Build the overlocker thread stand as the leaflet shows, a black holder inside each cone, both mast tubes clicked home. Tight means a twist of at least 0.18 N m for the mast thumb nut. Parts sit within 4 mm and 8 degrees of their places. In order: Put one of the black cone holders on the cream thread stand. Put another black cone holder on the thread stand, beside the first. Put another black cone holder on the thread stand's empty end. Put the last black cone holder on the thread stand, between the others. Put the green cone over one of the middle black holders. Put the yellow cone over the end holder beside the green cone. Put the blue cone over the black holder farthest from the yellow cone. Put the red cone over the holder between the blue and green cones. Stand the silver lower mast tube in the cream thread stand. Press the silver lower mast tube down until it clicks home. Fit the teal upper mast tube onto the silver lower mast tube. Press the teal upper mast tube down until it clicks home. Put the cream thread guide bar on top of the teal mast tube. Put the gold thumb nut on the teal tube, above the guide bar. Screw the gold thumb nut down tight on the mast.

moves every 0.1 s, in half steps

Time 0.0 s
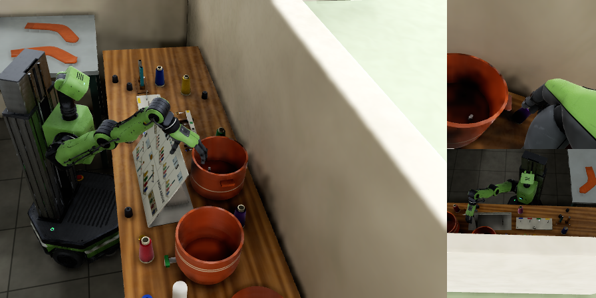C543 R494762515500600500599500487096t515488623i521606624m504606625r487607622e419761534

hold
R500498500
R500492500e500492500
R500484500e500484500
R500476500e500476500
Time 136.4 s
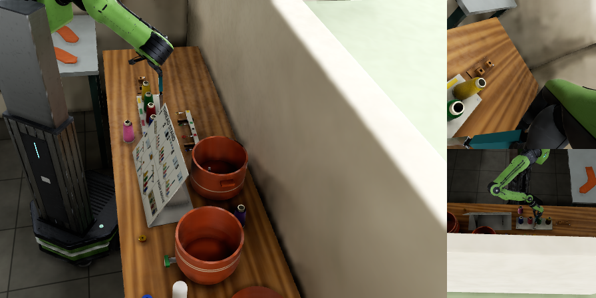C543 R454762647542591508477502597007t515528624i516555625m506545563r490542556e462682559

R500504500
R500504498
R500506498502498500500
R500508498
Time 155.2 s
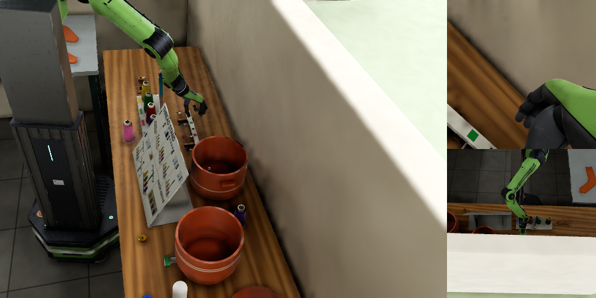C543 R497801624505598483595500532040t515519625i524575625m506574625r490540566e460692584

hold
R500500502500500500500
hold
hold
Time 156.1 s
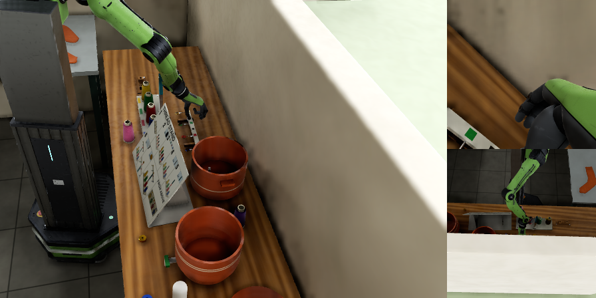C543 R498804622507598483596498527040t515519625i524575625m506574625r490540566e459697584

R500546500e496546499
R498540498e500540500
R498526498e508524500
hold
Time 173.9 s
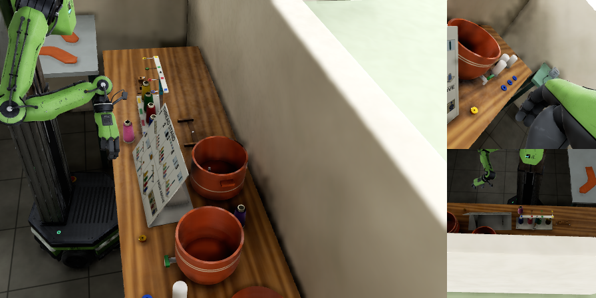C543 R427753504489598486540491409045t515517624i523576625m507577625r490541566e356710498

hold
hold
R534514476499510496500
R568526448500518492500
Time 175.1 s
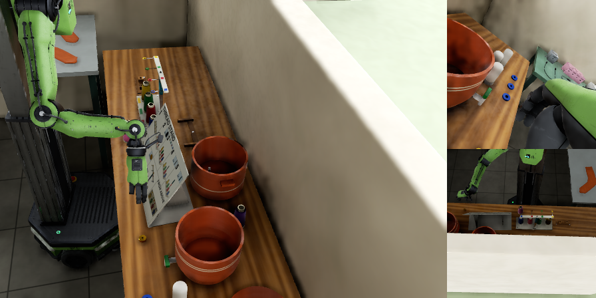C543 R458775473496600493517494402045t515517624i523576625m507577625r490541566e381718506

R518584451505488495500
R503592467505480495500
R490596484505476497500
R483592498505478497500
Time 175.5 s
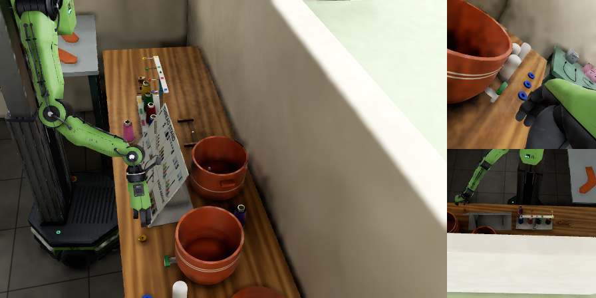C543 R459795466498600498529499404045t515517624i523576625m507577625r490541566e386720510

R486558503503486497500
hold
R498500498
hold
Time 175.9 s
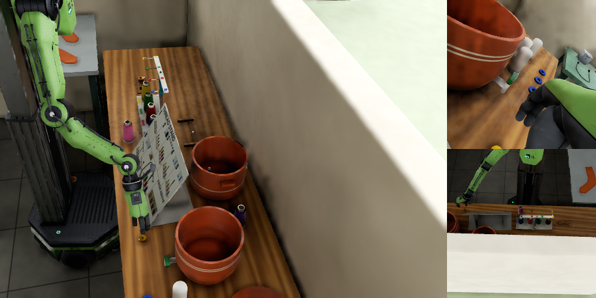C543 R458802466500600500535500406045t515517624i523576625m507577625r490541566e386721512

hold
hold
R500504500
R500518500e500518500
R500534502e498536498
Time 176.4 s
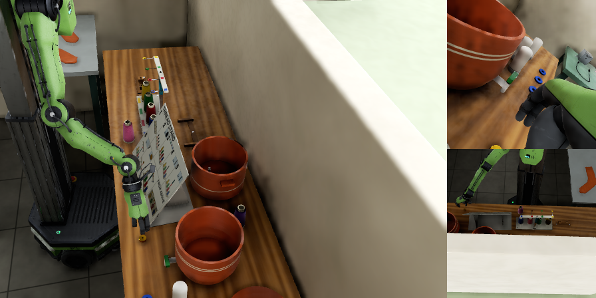C543 R458804466500600500535500406045t515517624i523576625m507577625r490541566e386723512

R500546502e500546500
R502550500e502544502
R502550500e502544502
R500538502e495542497
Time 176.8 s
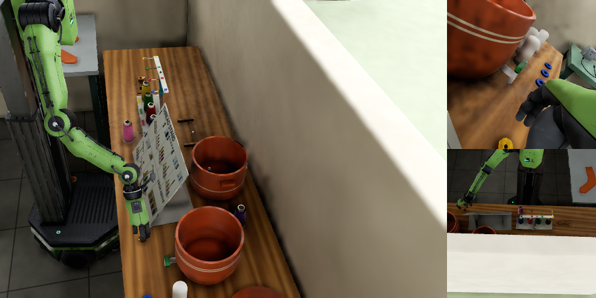C543 R458814466500600500535500406045t515517624i523576625m507577625r490541566e386733512

R500520502e495526497
hold
hold
hold
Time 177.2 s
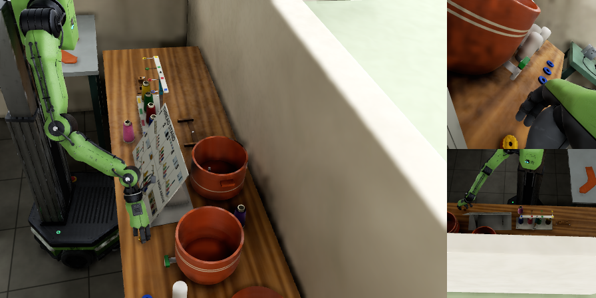C543 R458817466500600500535500406045t515517624i523576625m507577625r490541566e386736512

hold
R498522498500492500500
R495542497502484500500
R495540497500484498500
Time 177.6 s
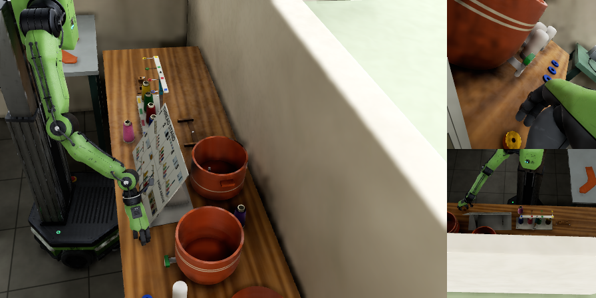C543 R457822466500600500540500408045t515517624i523576625m507577625r490541566e387737513

R497528497500488498500t500504500i500496500m500496500
R498518500500492500500t500505500m500495500
Rt500505500i500496500m500495500
R500502500t500504500i500496500m500495500
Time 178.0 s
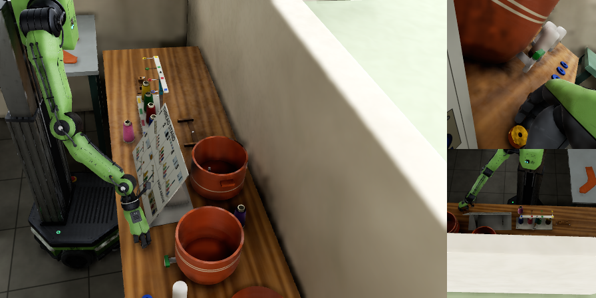C543 R457826466500600500546500411036t515521624i523572625m507572625r490541566e389737515

Rt500504500i500496500m500495500
Rt500504500i500496500m500495500
Rt500505500i500496500m500495500
Rt500505500i500496500m500495500
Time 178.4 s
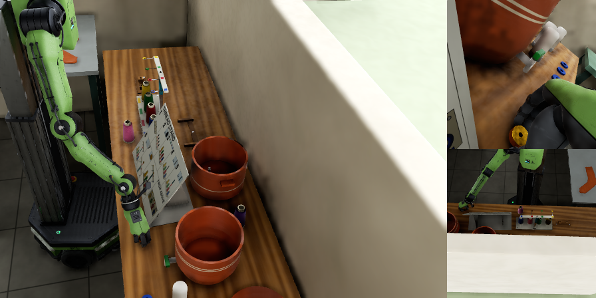C543 R457826466500600500546500411028t515523625i523567625m507566625r490541566e390737515

Rt500506500i500496500m500495500
Rt501507499i500496500m500495500
Rt501505499i500496500m499500500
Rt501503499i500496500
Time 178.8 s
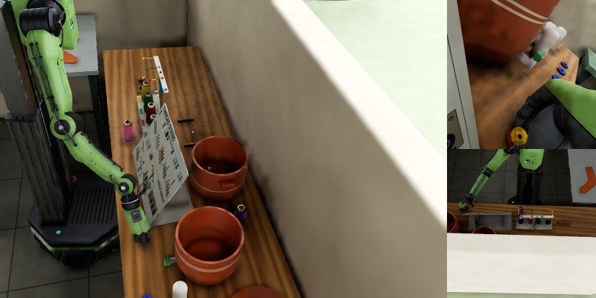C543 R457826466500600500546500411023t514525625i523563625m507562626r490541566e390737515

hold
R497498495t502512498i500497499m500494498r500500499
R497484497498500500500t503522494i499493497m500490496r500500497
R498466500496502499500t503525492i498490496m500489495
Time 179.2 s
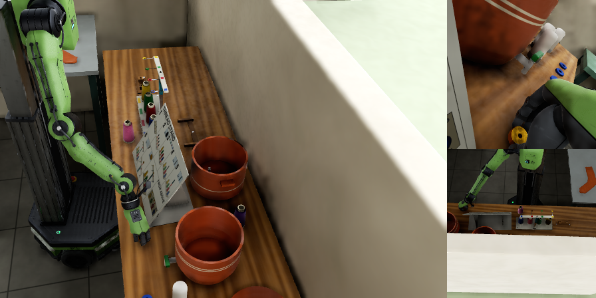C543 R457823465500600499546499411019t515528624i524561625m506562625r490541564e388737514

R502452518496500493500t501519494i498492497m500490496r500500497
R505446532499494486500t501519494i498491497m500489496r500500497
R508442519496484480500t501522493i499489496m499488495
R511442495492476481500t502524492i499488496m499487494r500500497
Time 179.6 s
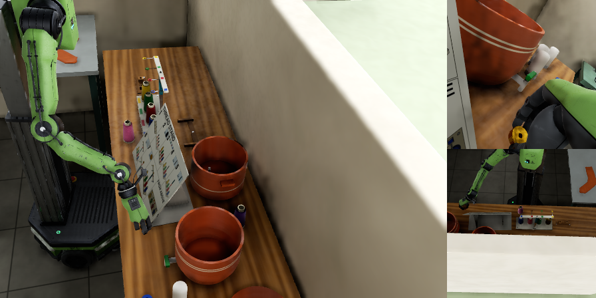C543 R459811469512599496552490415019t515528624i524561625m506562625r490541560e376736509

R514442482488472484500t502525491i498488496m499486494
R516442482487468487500r500501497
R515440484487468487500
R516440488487468489500
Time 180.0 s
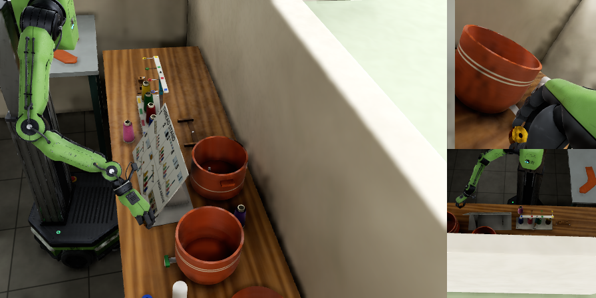C543 R462800465522597491567478429018t515528624i524561625m505562625r490542557e368728500

R517442492488468491500r500501499
R516444496488468492500
R517446502488468492500
R516448507488466494500
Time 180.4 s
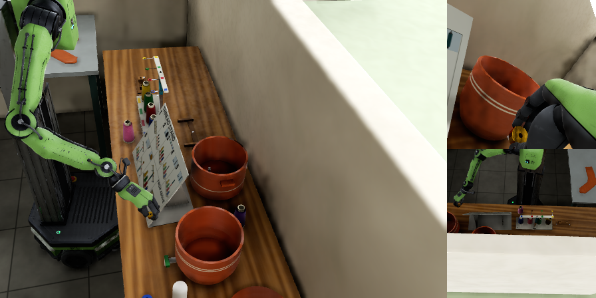C543 R467786464532594488581466453018t515528624i524561625m505562625r490543556e365719492

R515450511488466494500
R514450515489466496500
R513452520489466496500
R512456524489466498500
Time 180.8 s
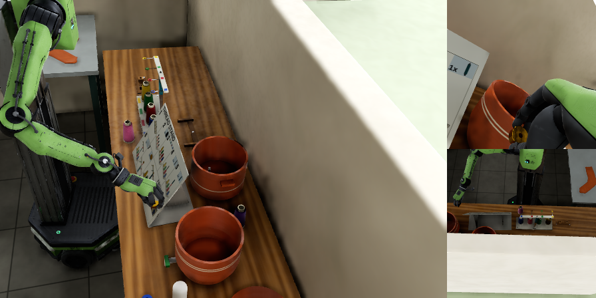C543 R470775468537592489590461479018t515528624i524561625m505562625r490543556e365708485

R511460528489466498500
R509462531490466500500
R506464536492464500500t500517495i499491497m501489495r500501499
R504466538492464500500i499492497
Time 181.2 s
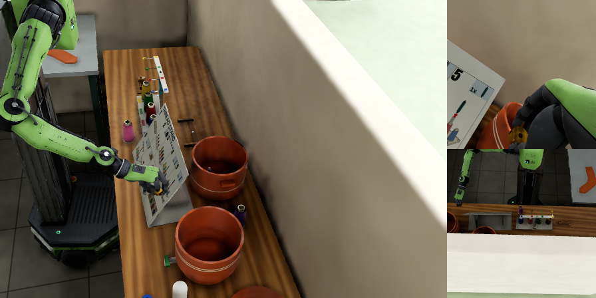C543 R472767476540591492592460506019t515528624i524561625m506562625r490543556e367698480

R503468540492466502500
R501470541492466502500m499490496
R498474544493464504500
R494476546493464504500
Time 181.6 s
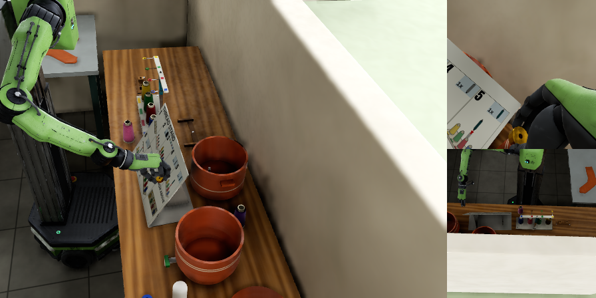C543 R472761484540592497588463530019t514527624i524561625m507562625r490544555e371687477

R492478547495464505500
R490480547495466505500
R490484547495466507500
R486484548495464507500
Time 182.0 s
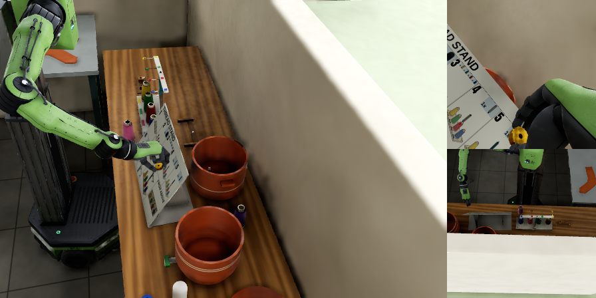C543 R470757495536593503578468553019t514527624i524561625m506562625r490544555e377677476

R484486549495464507500
R482486549497466507500t502520494m499489495
R478488548498466509500t502518495
R476490547498464509500
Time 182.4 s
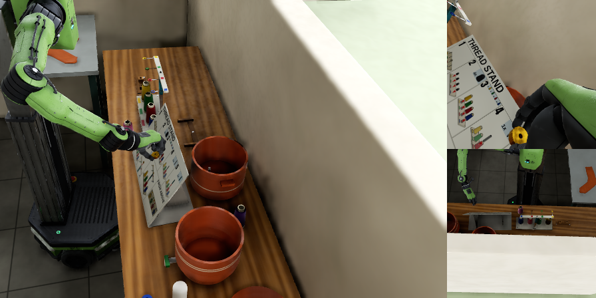C543 R465754507528595510560475576019t514527624i524561625m506562625r490544555e384668477

R476490547498464509500
R473492545498466511500
R473492545498466511500
R471492544498466511500
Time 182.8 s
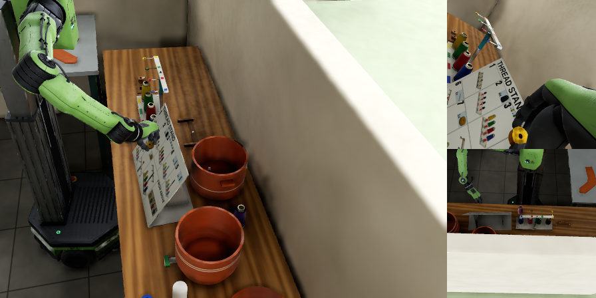C543 R459752517518597514540480589019t514527624i524561625m506562625r490544555e392660479

R469492542499466513500
R470494538499468513500
R481496523499480506500
hold
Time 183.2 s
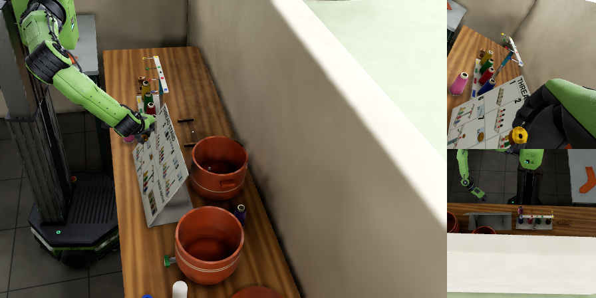C543 R454752524509598516524482596019t514527624i524561625m506562625r490544555e400654483

hold
R500500498500500502500
hold
R502500500500500500500
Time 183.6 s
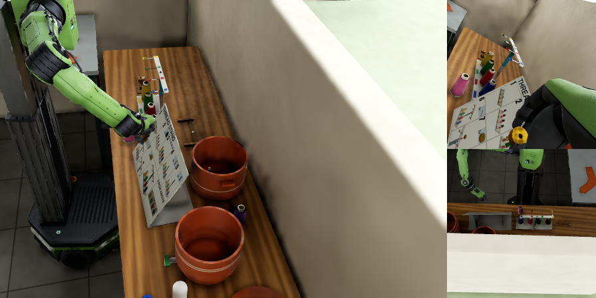C543 R453752523508598516524482596019t514527624i524561625m506562625r490544555e401654483

R500498502
B500500504
B500500513
B500500524
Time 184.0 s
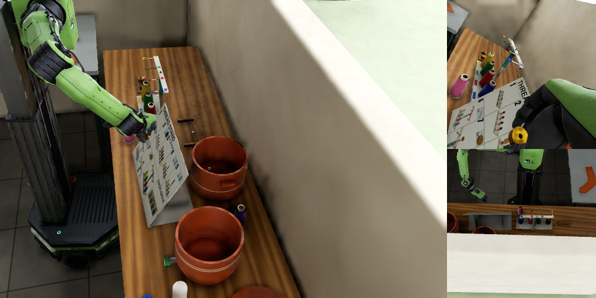C543 R455751526508598517521482596019t514527624i524561625m506562625r490544555e402654484

B500500533
B500500542
B500500550
R500498502 B500500557
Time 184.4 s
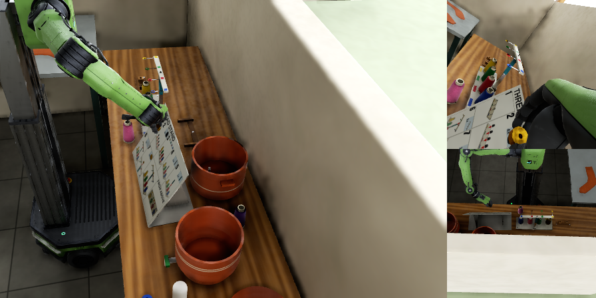C543 R464751541506598518508482598019t514527624i524561625m506562625r490544555e416654492

B500500563
B500500569
B500500573
B500500576
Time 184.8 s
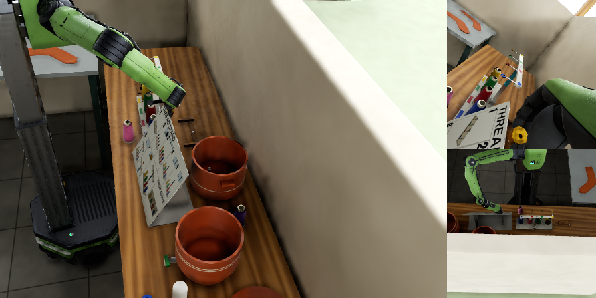C543 R475751568502598518487482598019t514527624i524561625m506562625r490544555e438654508

B500500579
B500500580
B500500579
B500500578
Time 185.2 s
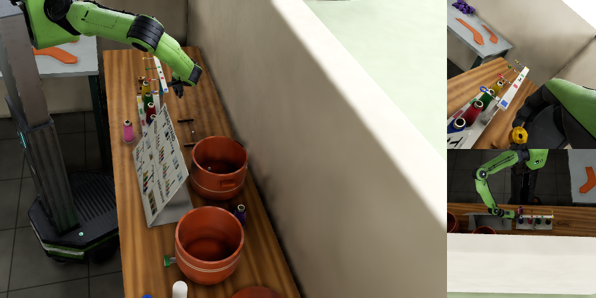C543 R479751600497598518464482592019t514527624i524561625m506562625r490544555e457654533

B500500576
B500500572
B500500567
B500500563
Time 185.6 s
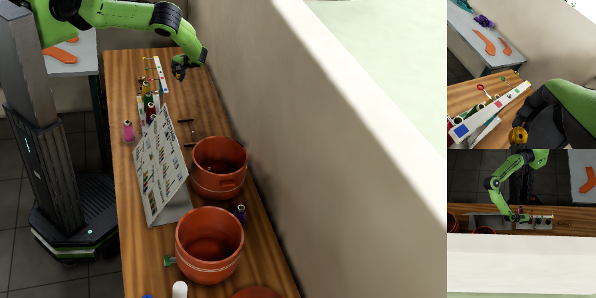C543 R476751628493598517445482582019t514527624i524561625m506562625r490544555e470654559

B500500556
B500500548
B500500539
R500500498 B500500531
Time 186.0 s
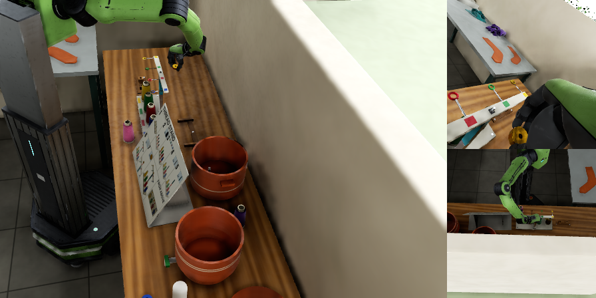C543 R471751646491598516434482573019t514527624i524561625m506562625r490544555e475654578

B500500522
B500500513
R502500498
hold
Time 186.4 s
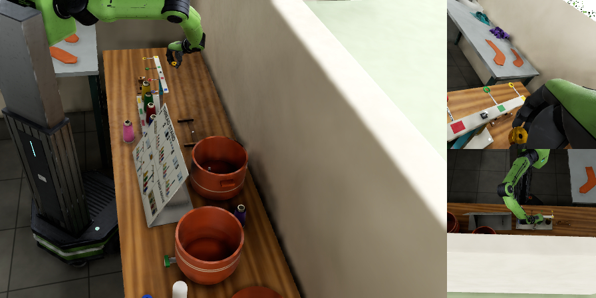C543 R470752650491598516432482571019t514527624i524561625m506562625r490544555e476654584

hold
hold
hold
R481498498495492503500
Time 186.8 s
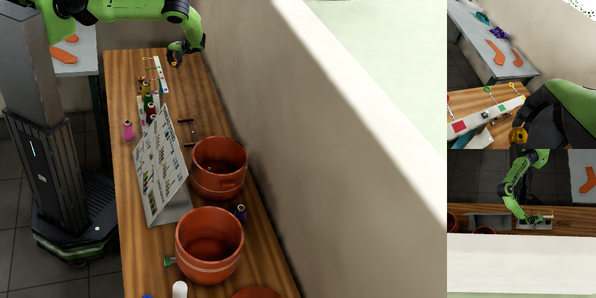C543 R469751650490598515431482571019t514527624i524561625m506562625r490544555e476654584

R464496494491484506500
R457494491490480509500
R459492491490478509500
R461494490489478507500
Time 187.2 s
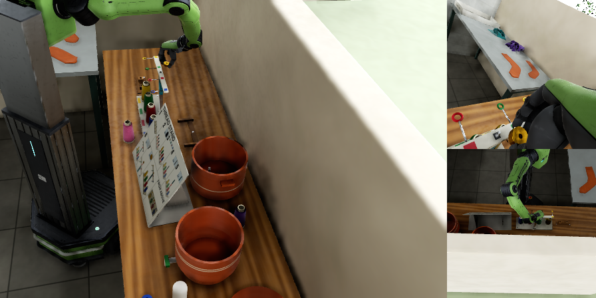C543 R460750648483598505422483560019t514527624i524561625m506562625r490544555e476651591

R465498490489480505500
R474506494492484500500
R485512499494490493500
R494510501
